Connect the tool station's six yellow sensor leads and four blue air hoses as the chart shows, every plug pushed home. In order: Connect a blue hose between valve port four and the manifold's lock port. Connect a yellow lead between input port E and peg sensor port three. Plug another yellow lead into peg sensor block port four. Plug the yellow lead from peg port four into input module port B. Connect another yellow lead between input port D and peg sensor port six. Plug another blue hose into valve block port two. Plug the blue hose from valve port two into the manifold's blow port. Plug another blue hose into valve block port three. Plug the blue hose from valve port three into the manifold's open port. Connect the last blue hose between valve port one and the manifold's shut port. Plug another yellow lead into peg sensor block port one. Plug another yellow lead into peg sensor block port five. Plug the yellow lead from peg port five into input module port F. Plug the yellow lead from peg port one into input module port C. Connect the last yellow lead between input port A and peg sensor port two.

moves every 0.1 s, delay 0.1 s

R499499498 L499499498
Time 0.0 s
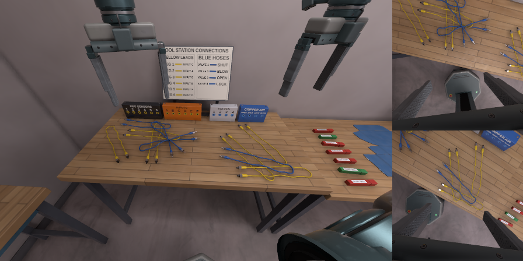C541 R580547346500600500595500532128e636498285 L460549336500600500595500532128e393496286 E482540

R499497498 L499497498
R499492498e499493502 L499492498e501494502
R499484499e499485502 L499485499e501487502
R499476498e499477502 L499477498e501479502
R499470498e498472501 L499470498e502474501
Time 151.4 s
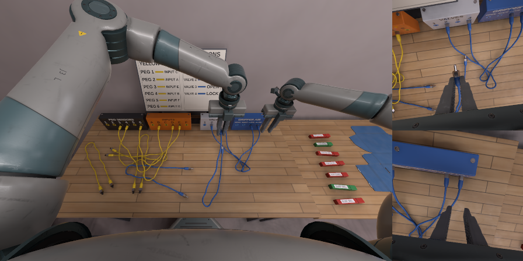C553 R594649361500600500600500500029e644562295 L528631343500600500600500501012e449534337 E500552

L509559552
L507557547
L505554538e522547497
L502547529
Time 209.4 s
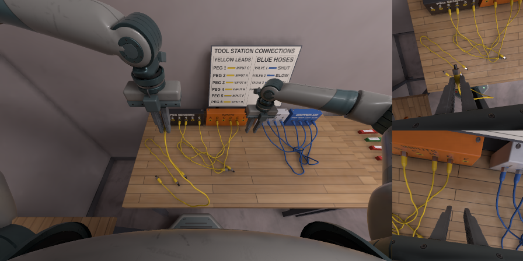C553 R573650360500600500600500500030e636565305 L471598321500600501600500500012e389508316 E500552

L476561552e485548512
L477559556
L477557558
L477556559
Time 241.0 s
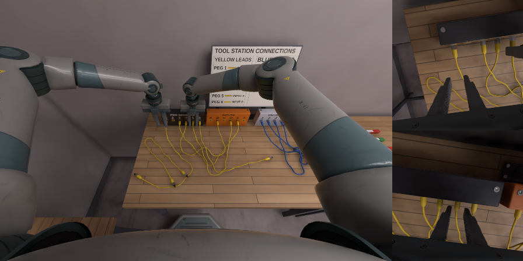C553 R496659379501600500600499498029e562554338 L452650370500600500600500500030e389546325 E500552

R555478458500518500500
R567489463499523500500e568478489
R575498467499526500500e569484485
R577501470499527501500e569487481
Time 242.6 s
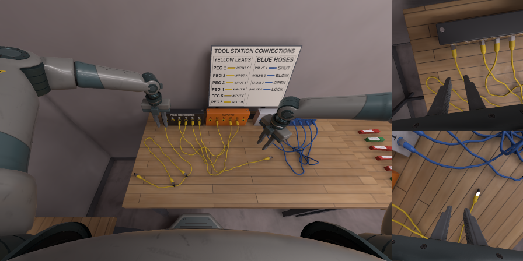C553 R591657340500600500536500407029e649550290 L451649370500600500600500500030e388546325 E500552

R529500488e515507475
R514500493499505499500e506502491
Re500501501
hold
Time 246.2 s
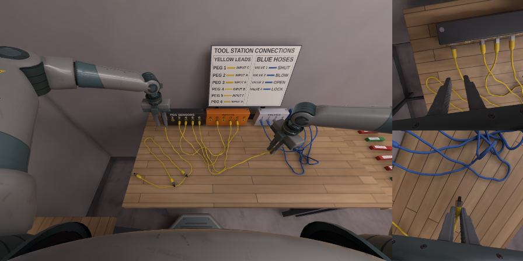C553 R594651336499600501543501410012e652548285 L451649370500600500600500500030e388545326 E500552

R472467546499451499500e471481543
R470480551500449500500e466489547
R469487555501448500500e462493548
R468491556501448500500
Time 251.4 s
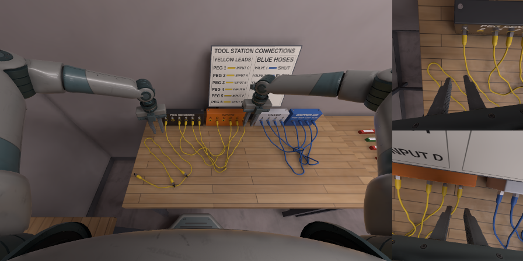C553 R574653374500600500600500500030e626550315 L445651354500600500596500528030e375545317 E500552

R499494492e502497498 L467510421500458499500
R500495493e501497499 L467510420499458499500
R500495492e501497499 L468509422499460500500
R500494493e501499499 L473507433499465500500e461527455
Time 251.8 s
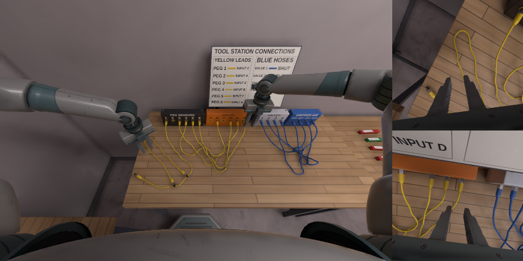C553 R574651372500600500600500500030e628549314 L434655328500600501572499570030e360549303 E500552

R501495494 L479506447499473500500e469527461
L487504468499483500500
L494501484
hold
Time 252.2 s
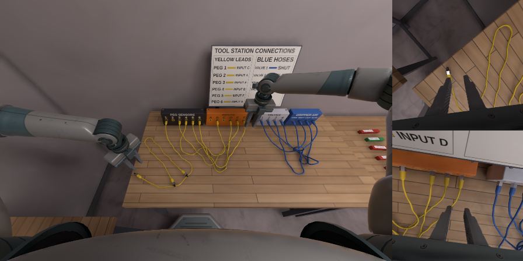C553 R575649370500600500600500500030e629548314 L427657312500600500548499588030e352555293 E500552

hold
L500500499
hold
hold
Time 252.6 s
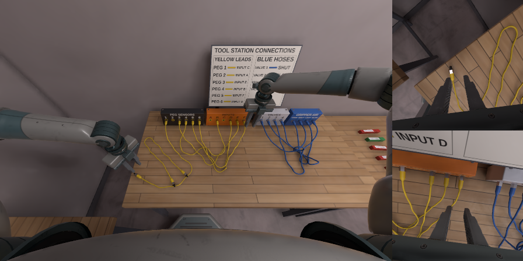C553 R574649370500600500600500500030e629548313 L427657311500600500547500588030e351555292 E500552

hold
L500500499
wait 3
L501511492
L501524485
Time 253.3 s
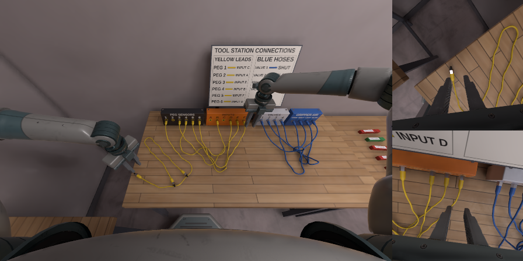C553 R575649370500600500600500500030e629548314 L427657311500600500547500588030e351556292 E500552

L502536482e502530499
L501540484e503535497
L501537490
L501531494
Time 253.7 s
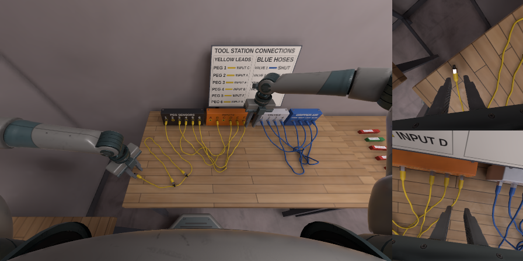C553 R574650370500600500600500500030e629548314 L427669306500600500547500588030e352567292 E500552

R500499499 L501520498
hold
hold
hold
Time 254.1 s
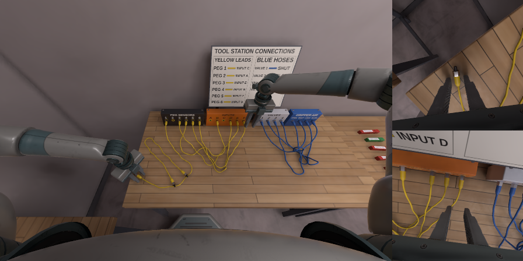C553 R574650370500600500600500500030e629548314 L428676306500600500548500588030e353570292 E500552

hold
L500499499500500500470
hold
L500499499
hold
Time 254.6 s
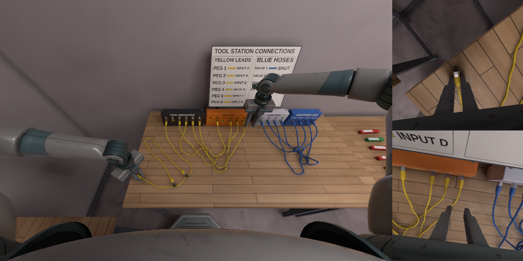C553 R574650370500600500600500500030e629548314 L428676306500600500548500588012e353570292 E500552

L500491499
L500476499
L504457502501502500500
L512440507500505500500e501467509
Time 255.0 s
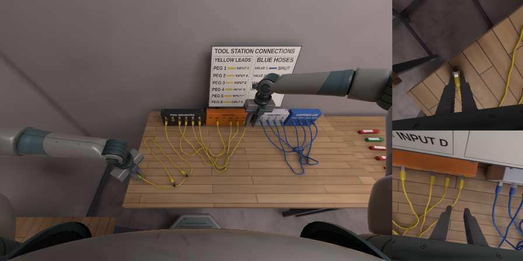C553 R574650370500600500600500500030e629548314 L428672306500600500547500588012e352567291 E500552

L525435515500509500500e514463525
L539439524500514501500e530463543
L552449533500518501500e545468555
L561461539499522501500
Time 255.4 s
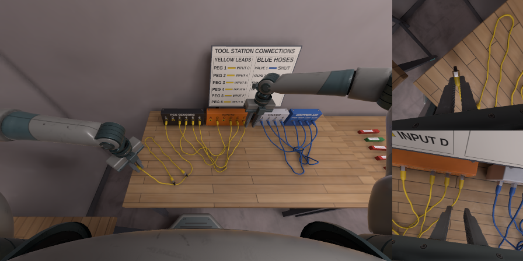C553 R575650371500600500600500500030e629548314 L436652312500600501557499582012e359555302 E500552

L566471542499523500500
L569478543500524499500
L570484544501524499500e566488547
L570489544501524499500e568490542
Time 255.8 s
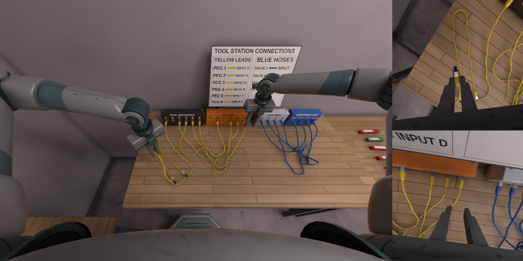C553 R574650370500600500600500500030e628548313 L458642326499600499577501564012e380549320 E500552

L570493545501523499500e570495537
L571495545501523499500e571499532
L571496546501523499500e570502527
L571497546501524499500e573505523
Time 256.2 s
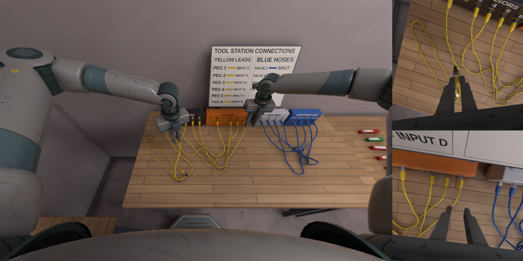C553 R574650370500600500600500500030e628548313 L481640342500600499591501541012e404547332 E500552

L570497545501524499500e571506518
L569497545501523499500
L562497540501521499500
L551497534502517499500
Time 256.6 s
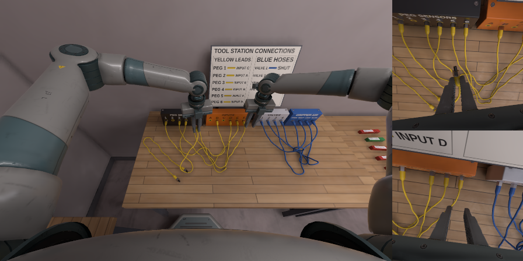C553 R574650370500600500600500500030e628548313 L505639357500600499599501514012e428550338 E500552

L535498523502512499500
L517498513
L505499505
hold
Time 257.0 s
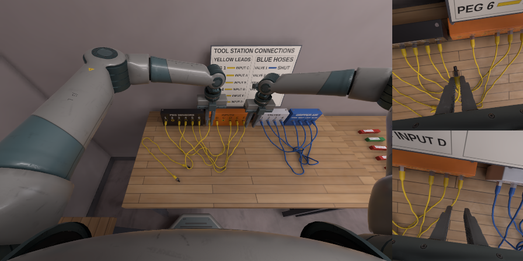C553 R574650370500600500600500500030e628548313 L516638365500600500600500501012e437551338 E500552

hold
L499499499500500500500
L499499499
B501496500
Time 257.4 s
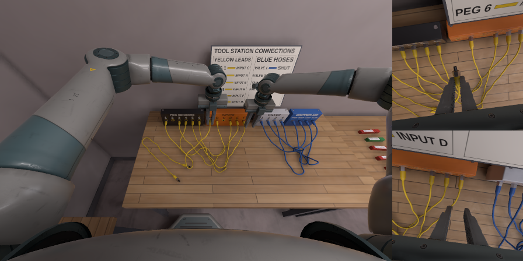C553 R574650370500600500600500500030e628548313 L517638365500600500600500501012e438551338 E500552

B502484500
B505469500
B507459500
B507456500
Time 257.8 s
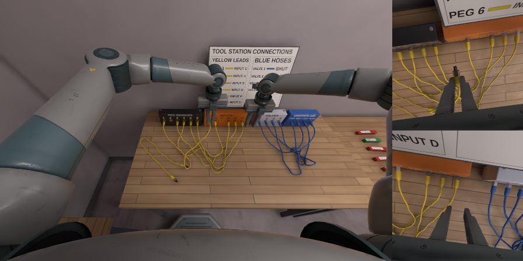C553 R575649370501600500600499500030e633548314 L518638365501600500600499501012e443551339 E500552

B506460499
B504472500
B502488500
hold
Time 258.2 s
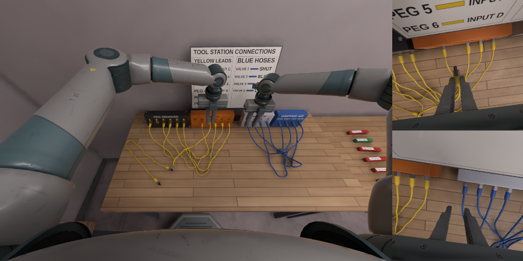C553 R572651370499600500600501500030e625548313 L515639365499600500600501501012e434551338 E500552

hold
hold
hold
hold
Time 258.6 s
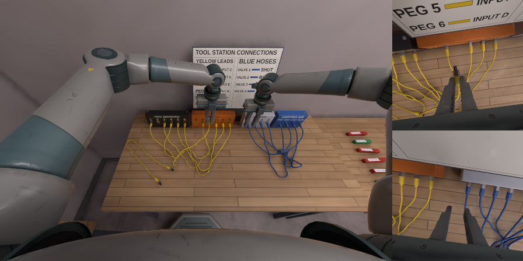C553 R575649370500600500600500500030e630548313 L517638365501600500600499501012e439551338 E500552

hold
hold
hold
hold
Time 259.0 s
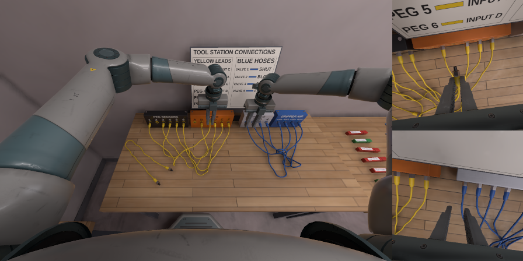C553 R574650370500600500600500500030e627548313 L516638365500600500600500501012e437551338 E500552

hold
hold
hold
hold
